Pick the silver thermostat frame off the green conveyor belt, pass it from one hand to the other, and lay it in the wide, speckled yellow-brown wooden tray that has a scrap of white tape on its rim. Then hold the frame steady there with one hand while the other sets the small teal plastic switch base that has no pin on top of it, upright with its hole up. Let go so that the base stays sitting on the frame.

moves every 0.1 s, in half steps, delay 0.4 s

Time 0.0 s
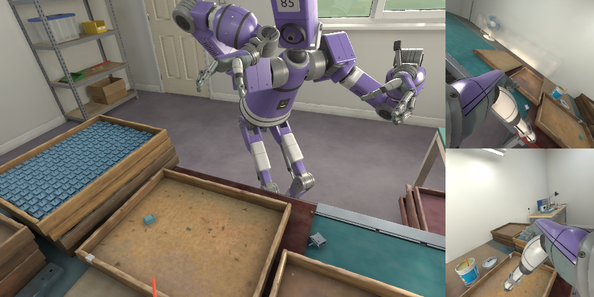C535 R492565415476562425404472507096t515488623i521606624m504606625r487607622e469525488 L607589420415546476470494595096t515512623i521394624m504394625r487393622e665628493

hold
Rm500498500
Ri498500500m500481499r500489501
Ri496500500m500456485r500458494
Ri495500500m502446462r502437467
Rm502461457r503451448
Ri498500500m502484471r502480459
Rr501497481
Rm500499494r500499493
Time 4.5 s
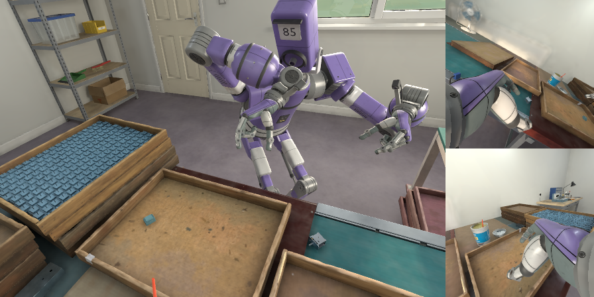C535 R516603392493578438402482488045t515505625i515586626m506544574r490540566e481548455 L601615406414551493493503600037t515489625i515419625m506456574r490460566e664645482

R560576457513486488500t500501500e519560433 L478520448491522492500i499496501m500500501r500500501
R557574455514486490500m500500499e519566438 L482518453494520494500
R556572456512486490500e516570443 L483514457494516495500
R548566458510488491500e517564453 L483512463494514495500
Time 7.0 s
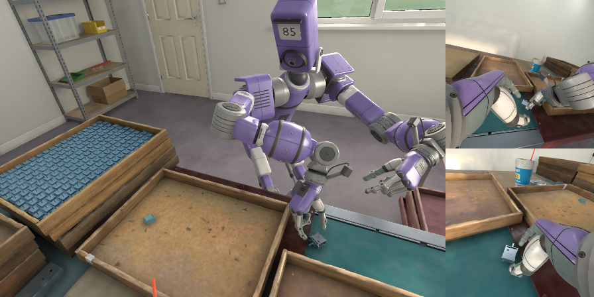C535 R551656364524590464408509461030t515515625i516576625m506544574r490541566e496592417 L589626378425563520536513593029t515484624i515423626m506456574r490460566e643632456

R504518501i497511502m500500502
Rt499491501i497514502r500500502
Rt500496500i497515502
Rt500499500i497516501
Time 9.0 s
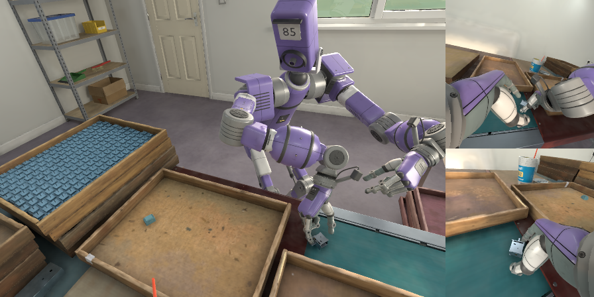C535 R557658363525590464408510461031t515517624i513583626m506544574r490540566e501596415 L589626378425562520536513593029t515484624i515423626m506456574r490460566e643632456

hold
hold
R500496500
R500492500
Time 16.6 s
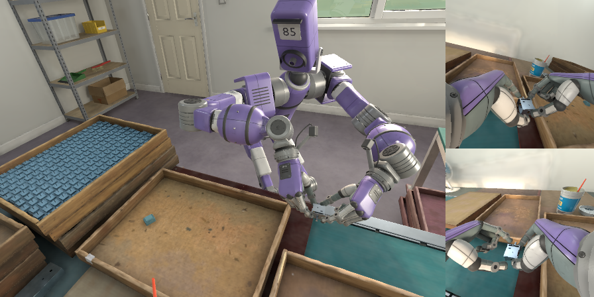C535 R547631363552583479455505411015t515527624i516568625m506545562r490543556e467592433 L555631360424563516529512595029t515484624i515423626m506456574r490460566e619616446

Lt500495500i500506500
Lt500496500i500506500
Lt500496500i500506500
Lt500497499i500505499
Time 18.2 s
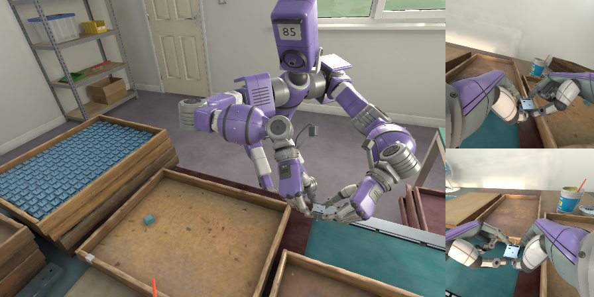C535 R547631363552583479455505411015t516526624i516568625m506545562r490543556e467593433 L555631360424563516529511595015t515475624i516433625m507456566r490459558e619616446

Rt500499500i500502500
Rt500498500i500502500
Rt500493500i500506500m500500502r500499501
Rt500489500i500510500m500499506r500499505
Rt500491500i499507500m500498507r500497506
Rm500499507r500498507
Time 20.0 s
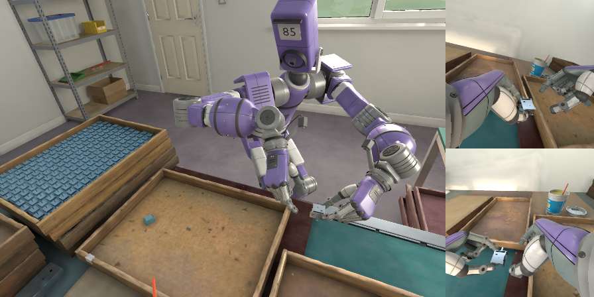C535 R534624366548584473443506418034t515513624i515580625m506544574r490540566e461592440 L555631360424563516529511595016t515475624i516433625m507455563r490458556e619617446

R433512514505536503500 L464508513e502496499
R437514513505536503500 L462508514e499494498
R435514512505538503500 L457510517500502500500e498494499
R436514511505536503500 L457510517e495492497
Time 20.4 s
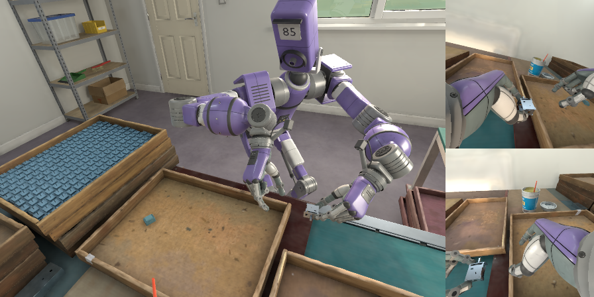C535 R519627369538585464422508437034t515513624i515580625m506544574r490540566e457595444 L550632362424563516529511595016t515475624i516433625m507455563r490458556e620617446

R435514512505536503500 L455510516e493490498
R435512512505536503500 L455508516e492490500
R435512512505536503500 L457510517e489494499
R435514512504536501500 L457508517e485496498
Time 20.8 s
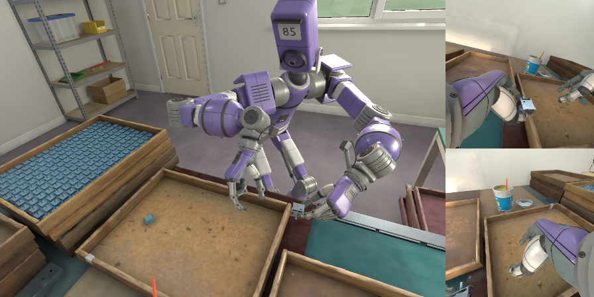C535 R504630371526587458408509461034t515513624i515580625m506544574r490540566e455597447 L541634365424563516530511595016t515475624i516433625m507455563r490458556e620615445

R435514512504536501500 L455512516e484500501
R434514510505536503500 L455510516e480500498
R434514510505538503500 L457510517e480498498
R436512511505536503500 L460510514
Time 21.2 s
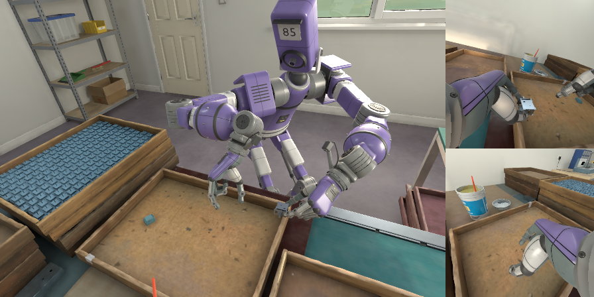C535 R489632374513589455401509488034t515513624i515580625m506544574r490540566e453598449 L531636369424563516530511595016t515475624i516433625m507455563r490458556e617613445

R436512511505536503500 L460508514
R434514510503536503500 L462510514
R434514510503536503500 L465508515
R434512510504536501500 L469506514
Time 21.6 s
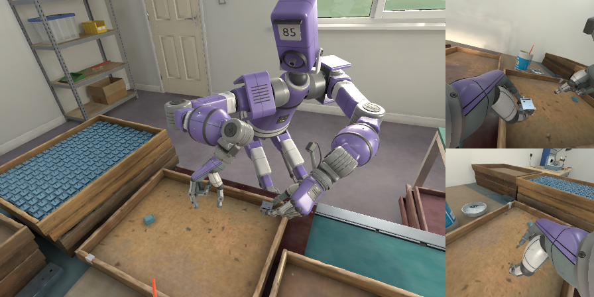C535 R474636376500590457402508517034t515513624i515580625m506544574r490540566e452600450 L521638372424563516530511595016t515475624i516433625m507455563r490458556e612613445

R436512509504536501500 L470506511
R436512509505536503500e505490494 L471506509e485500500
R438512509505536503500e506488492 L476506510e484504501
R444508509502532501500e506492492 L478504509t503479494r500499500e484502503
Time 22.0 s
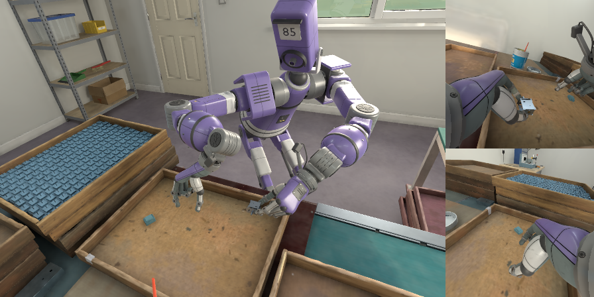C535 R458638379487591461410505543034t515513624i515580625m506544574r490540566e452600451 L513640375424563516530511595016t515475624i516433625m507455563r490458556e608613445

R449512509502528501500 L480504508
R454510506503524503500 L481506508
R464508505503520503500 L485502505
R472506504501516502500 L487504504
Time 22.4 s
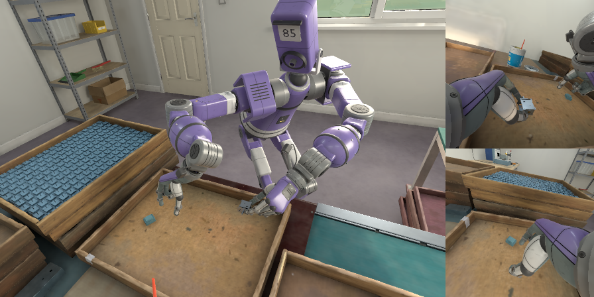C535 R444641381477592470425503566034t515513624i515580625m506544574r490540566e453599449 L507641377424563516530511595016t515475624i516433625m507455563r490458556e604613445

R480504504500510500500 L490504503
R490502501500506500500 L494502502
R496500499 L496500501
hold
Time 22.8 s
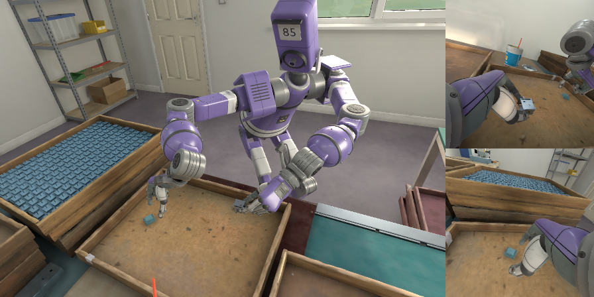C535 R434643383471593476438500578034t515513624i515580625m506544574r490540566e454598447 L503642379424563516530511595016t515475624i516434625m507455563r490457556e602614445

hold
R500500500
hold
R498504501t500503500i500497500 L501502502
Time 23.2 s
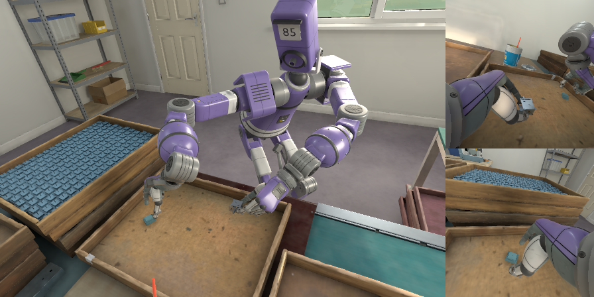C535 R432644383470593477441500581034t515513624i515580625m506544574r490540566e455598446 L502643379424563516530511595016t515475624i516434625m507455563r490457556e601614445

R495518504t500505500i500495500 L502518501500502500500
R489534505502498499500t500505500 L502536501500504500500
R488540502t500504500i500496500 L501544502501506502500
R489540499500498500500t500500499i500499500 L502542499
R491532497t500505499i500494499m500500499r500500499 L502534499500502500500
R493522498t500501500i500498500m500500501r500499500 L500522500
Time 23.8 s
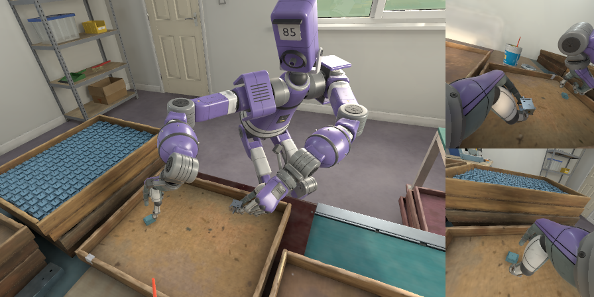C535 R431646383470593477441500580029t515516624i515577625m506544574r490540566e454599447 L502646379424563517531511595016t515475624i516434625m507455563r490457556e601617446

R497510497t500504500i500496500m500499500r500500499 L500512500
Rt501512498i501489498m500500498r500501498
R500500500t500502500i500498500m499500500r500501500
Rt500497501i500505501m500500501r500500501
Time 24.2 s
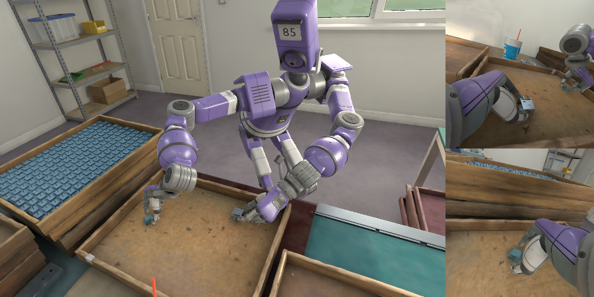C535 R429654383470593477440500580023t515520624i515572625m506544573r490540566e454600446 L502654380424562519533511594016t515475624i516434625m507455563r490457556e599623447

Ri499507501
Rt500500501i500499501 Lt502484496i502516496
Rt500505500i500496500 Lt500494499i500505499
Rt500506500i500495500 Lt500501500i500499500
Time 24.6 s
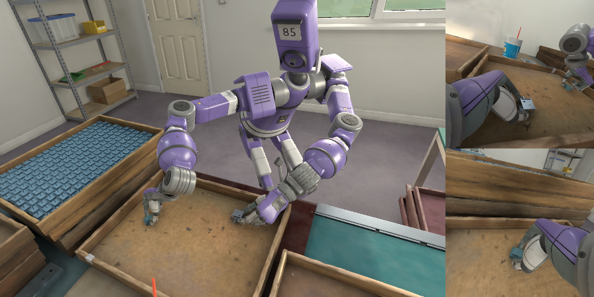C535 R429655383470593477440500580015t516526623i516567625m506543573r490541565e455600446 L502655380424562519533511594016t516475624i516434625m507455563r490457556e599624447

Rt500506500i500494500 Lt500501500i500499500
Rt500504500 Lt500502500i500499500
Rt499504500i500494500 Lt500502500i500498500
Rt499502499i500496499 Lt500504500i501495500m500500502r500501501
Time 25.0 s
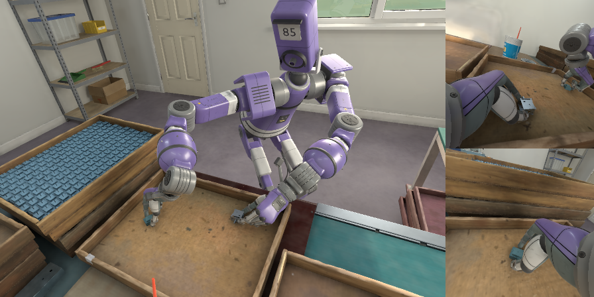C535 R429655383470593477440500580016t516525624i516569626m506543574r490540566e454600446 L502655380424562519533511594017t516476624i515433626m507455563r490457556e599624447

Rt500507498i501492498m500500499r500500499 Li500496500m500501505r500501505
Rt501512496i502488496m500500497r500500497 Lt500502500m500500506r500503506
Rt501512497i502489497 Lt499500500m500500506r500502507
Rt500507498i500494498m500500497r500500497 Lm500500505r500501505
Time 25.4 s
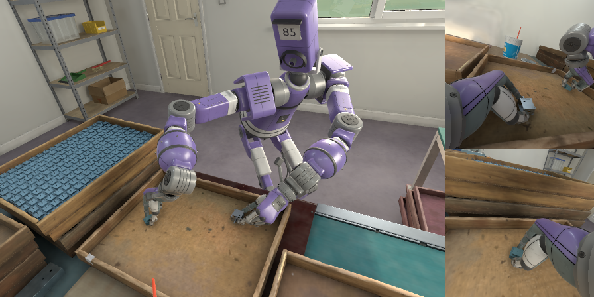C535 R429655383470593477440500580010t516529625i515565626m506543574r490540566e454600446 L503655380424562519533511594021t516478624i515430626m507455563r490457556e599624447

Rt500505499i500495499m500500497r500500497 Lm500501504
Rm500500497
Rm500500497r500501498 Lr500500501
Rm500500497r500501498 Lm500500501
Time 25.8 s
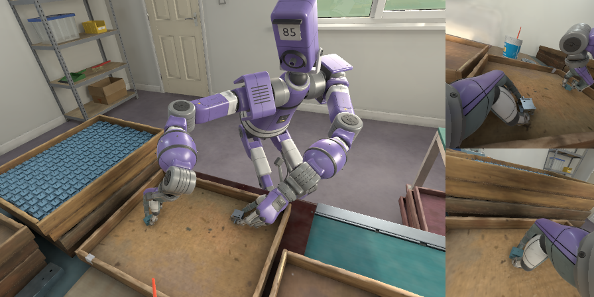C535 R429655383470593477440500580009t515529624i516563626m506543571r490541563e454600446 L503655380424562519533511594024t516481624i515427626m507456571r490460563e599624447

R500498500 Lt500497500i500503500
R502478499 Lt500495500i500506500
R506458500500496500500 Lt500495500
R525448501500486500500 Lt500495500i500506500
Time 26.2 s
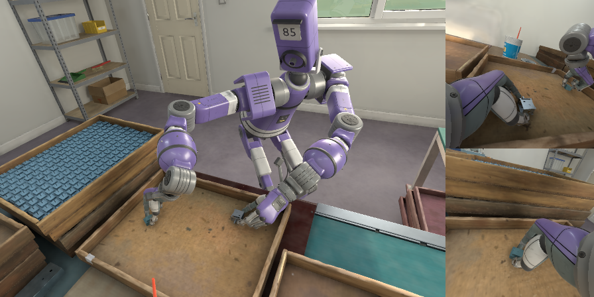C535 R429655383470593477440500580010t515529624i515564626m507544568r490541560e454600446 L503655380424562519533511594024t515480624i515427626m507457573r490460566e599624447

R546450501500476500500 Lt500499500i500502500
R559468501500470500500t501507498i501494498m500501500 Lt500495499i501507498m500500499r500500499
R565488501500466500500t501508498i501493498m500501499r500501499 Lt500490498i501511497m500500497r500500497
R567498500500464500500t501509498i501491497m500501498 Lt501487496i502513496
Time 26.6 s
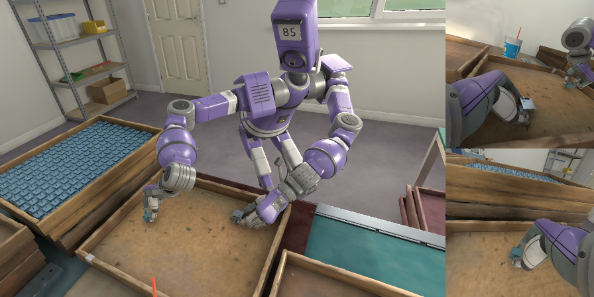C535 R430649383471593477438500578010t515529624i515564626m507544566r490542559e453599448 L503655380424562519533511594018t515476625i515431626m507457574r490460566e599624447

R567498500500466500500t501510498i502490497r500501498 Lt501487497m500500497r500500497
R567496500500464500500t501511497i502489497m500500498 Lt501486497i502513497m500500497r500500497
R567496500502464499500t501513496i502488496 Lm500500497
R567496500502464499500 Lm500500497r500500497
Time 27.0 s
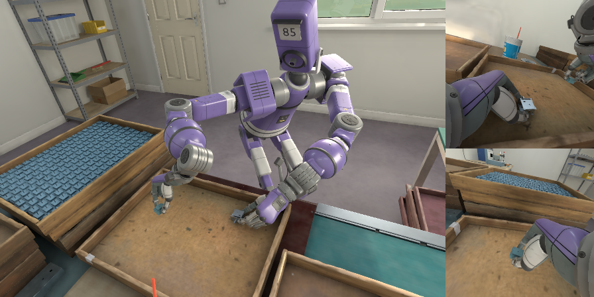C535 R444643383477592470421500561010t515529624i515564626m507545565r490542558e451600452 L503655380424562519533511594016t515476625i515433625m507457572r490460564e599624447

R568498498499464498500r500500499
R566498499499464498500t501508498i501492498 Lm500500497r500499497
R569496500500464500500t501507498i501493498
R569496500500464500500t500505499i500495499m500500501r500500501 Lm500500497r500499498
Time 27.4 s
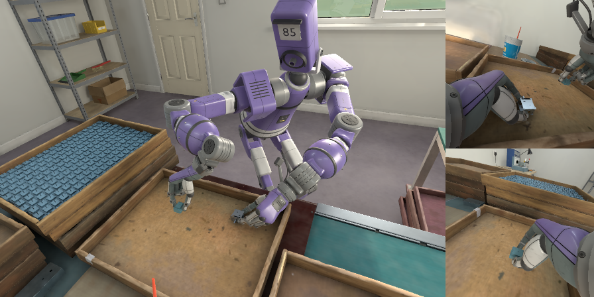C535 R459642383485593465407499537010t516530624i516563625m507545563r490543556e450601453 L502655380424562519533511594015t515475624i516433626m507457568r490460561e599624447

R566496499501464498500m500500502r500500502
R566496499501464498500r500499502
R563496500500466500500e507498488 Lm500499499r500499499
R558498499500470500500
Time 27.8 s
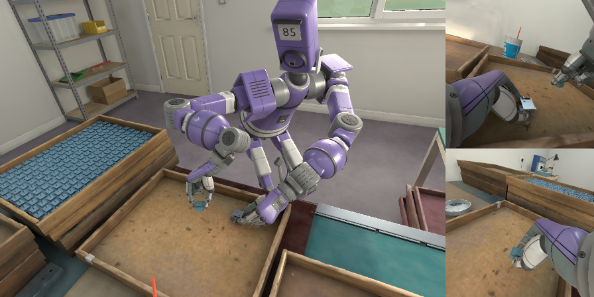C535 R474641383495592462401499511010t516529624i515564625m507545563r490543556e451599452 L502655380424562519533511594015t515475624i516433626m507457565r490459557e599624447

R550502499499472498500
R543512497499476498500
R533522498500482500500
R518526499
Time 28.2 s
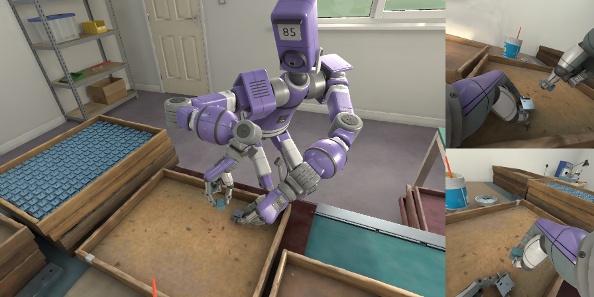C535 R489641383505593463401499484010t515529624i515564625m507545565r490542558e453598450 L503655380424562519533511594016t515475624i516433626m507456563r490458556e599623447

R506524498
R501518498
R499508498
hold
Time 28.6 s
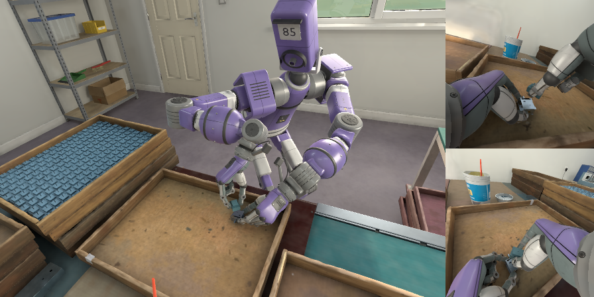C535 R498644382511593464405499469010t515529624i515564625m507545565r490542558e454597448 L503655380424562519533511594016t515475624i516433626m507456563r490457556e599623447

hold
R500506500
R500514500
R500514500
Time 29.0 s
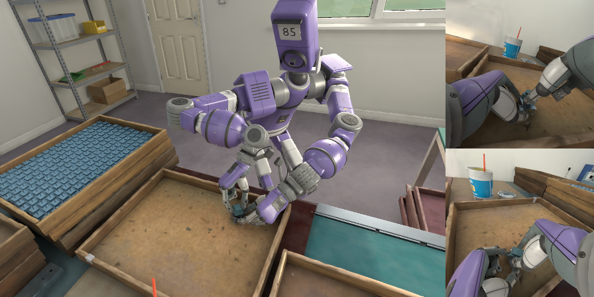C535 R498647382512593464405500469010t515529624i515564625m507545565r490542558e454598448 L503655380424562519533511594016t515475624i516433626m507456563r490457556e599623447

R500510500
R500506500
hold
hold
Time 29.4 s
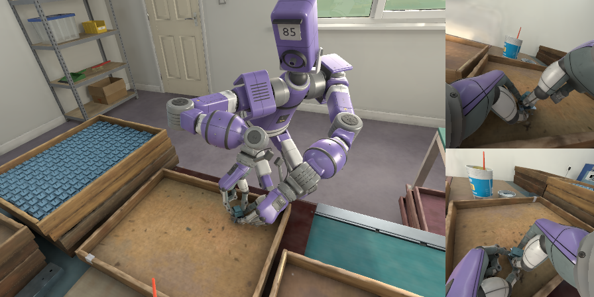C535 R498649382512593464405500469010t515529624i515564625m507545565r490542558e454598447 L502655380424562519533511594016t515475624i516433626m507456563r490457556e599623447

R500502500t501504499i501495499m500500501r500500501
Rt500501500i500498500r500500501
Rt500499500i500501500m500500499r500500499
Rt500499500i500502500m500500499r500500499
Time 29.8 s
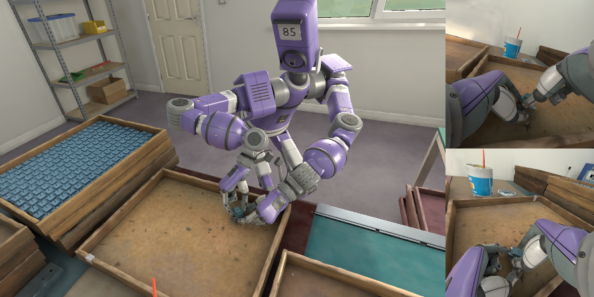C535 R498650382512593464405500469010t515529624i515564625m507545565r490542558e454598447 L503655380424562519533511594016t515475624i516433626m507456563r490457556e599623447

R500502500t500498500i500502500
Rt500497500i500503500
Rt500494500i500506500m500500502r500500502
Rt500490500i500510500m500499505r500499505
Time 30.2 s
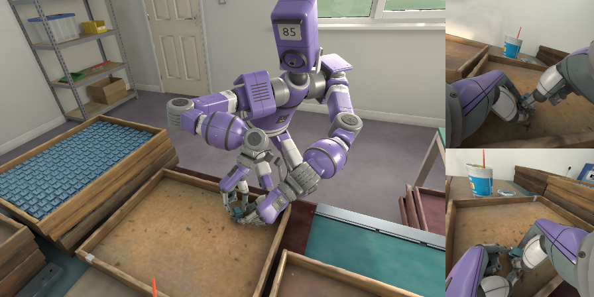C535 R498650382512593464405500469012t515528624i515565626m507544565r490542558e454598447 L503655380424562519533511594016t515475624i516433626m507456563r490457556e599623447

Rt500493500i500510500m499499507r500499505
Ri500508500m499500506r500499505 Lt501492498i500508498
Rt499499500i500501500m500500504r500499504 Lt500499500i500501500
Rt499499500i500497500 Lt500501500i500499500
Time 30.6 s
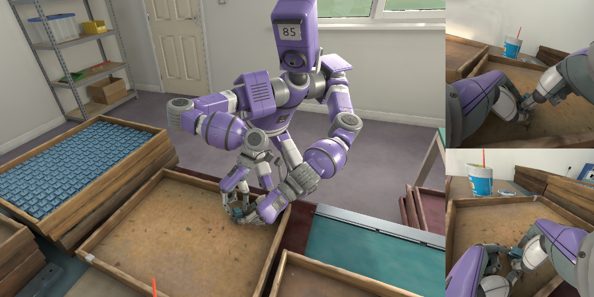C535 R498650382512593464405500469020t516522624i515570625m507544567r490541560e454598447 L502655380424562519533511594016t516475624i516433626m507456563r490457556e599623447

Rm500500502 Lt500501500i501498500
Lt500502500i500498500
Lt500502500i500498500
Lt500507500i500493500m500501503r500501503
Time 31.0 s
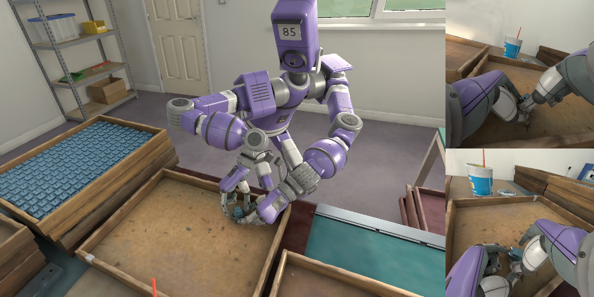C535 R498650382512593464405500469025t515519624i515576625m506543573r490540566e454598447 L503655380424562519533511594018t515477625i515432626m507456563r490457556e599623447

Li500493500m500500506r500501505
Lm500500506r500501505
Lm500500506r500501506
Lt499502500m499500505r500501505
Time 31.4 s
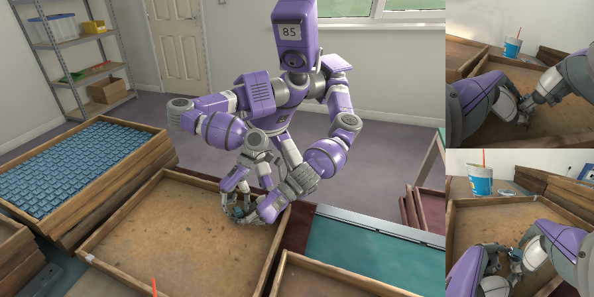C535 R498650382512593464405500469025t515519624i515575625m506543574r490540566e454598447 L503655380424562519533511594023t515480625i515428626m507456564r490458556e599623447

Lt499502500m499500504r500501504
R501494502 L500494500
R499476504 L504478499m500500501
R497458509 L510460497t500499500
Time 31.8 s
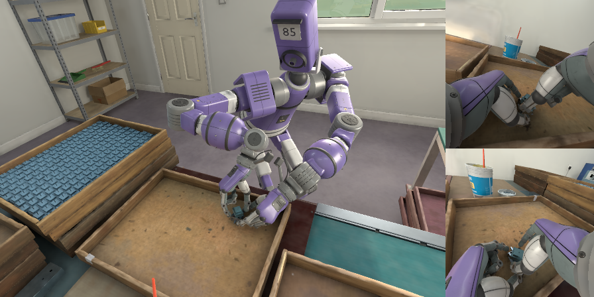C535 R498650382512593464405500469025t515519624i515575625m506544574r490540566e454598447 L503655380424562519533511594029t516484624i515423626m506456572r490460564e599623447

R495442512 L516444497e524462490
R495432512 L518438497e524456490
R498432513 L519440494e521460494
R497440511 L519446494
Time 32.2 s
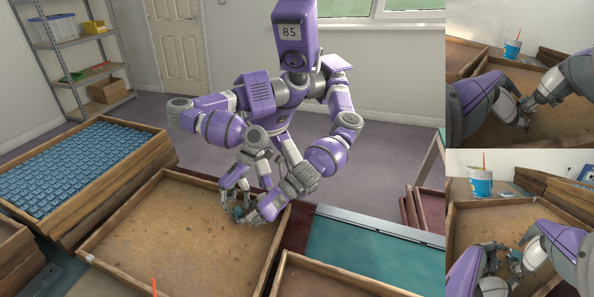C535 R498645383512593464405500469025t515519624i515575625m506543574r490540566e453598448 L503650379424562519533511594030t515485624i516423626m506456574r490460566e600621446

R498450507 L516454497
R498456507 L513460496
R499464504 L511468496
R499476502 L508478498
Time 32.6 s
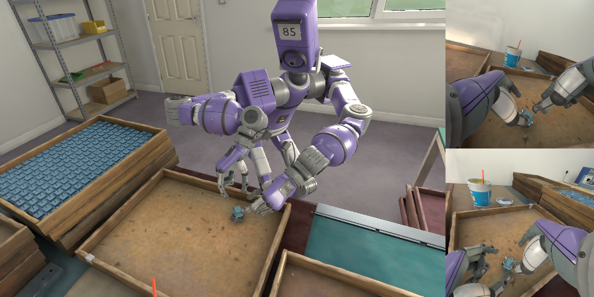C535 R497631386512592464405500469025t515519624i515575625m506543574r490540566e452596450 L507637378424562519533511594030t515484625i516423626m506456574r490460566e605612445

R499490502 L504490499
hold
L500500500
hold
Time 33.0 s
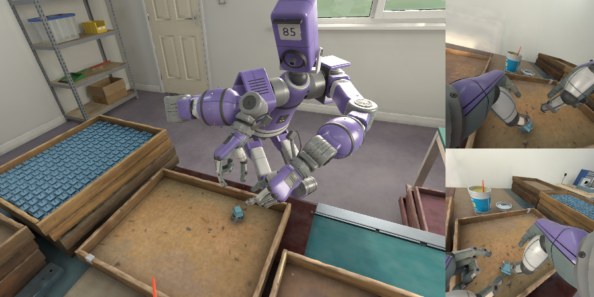C535 R497623387512593464405500469025t515519624i515575625m506544574r490540566e453593451 L510630378424562519533511594030t515484625i516423626m506456574r490460566e607608444

hold
hold
hold
hold
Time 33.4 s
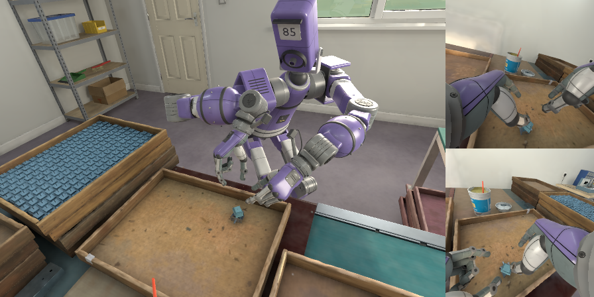C535 R497623387512593464405500469025t515519624i515575625m506544574r490540566e453593451 L510630378424562519533511594030t515484625i516423626m506456574r490460566e607608444

hold
hold
hold
hold
